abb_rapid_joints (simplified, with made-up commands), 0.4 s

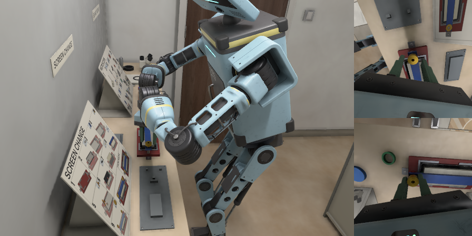R joints 66 34 -71 114 -125 97 -124, 381 -132 830, 0 -1 -100, -28 96 -1, 28. L joints 68 23 -72 109 -125 101 142, 385 64 848, 0 0 -100, 91 -41 0, 44. Torso joints 469. Base. Camera 437 1093 1518, -14 -87 -48, -99 13 6
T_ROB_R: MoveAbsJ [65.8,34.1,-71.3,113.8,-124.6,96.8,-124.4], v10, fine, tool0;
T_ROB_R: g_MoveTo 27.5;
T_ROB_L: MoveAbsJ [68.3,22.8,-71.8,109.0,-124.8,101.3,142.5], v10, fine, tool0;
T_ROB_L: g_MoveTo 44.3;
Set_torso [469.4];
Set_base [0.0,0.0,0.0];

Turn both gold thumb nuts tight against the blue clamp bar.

T_ROB_R: MoveAbsJ [65.8,34.1,-71.4,113.8,-124.7,96.8,-124.4], v10, fine, tool0;
T_ROB_R: g_MoveTo 22.7;
T_ROB_L: MoveAbsJ [67.4,22.9,-72.6,107.9,-126.2,99.8,141.8], v40, fine, tool0;
Set_base [0.0,-0.1,0.0];
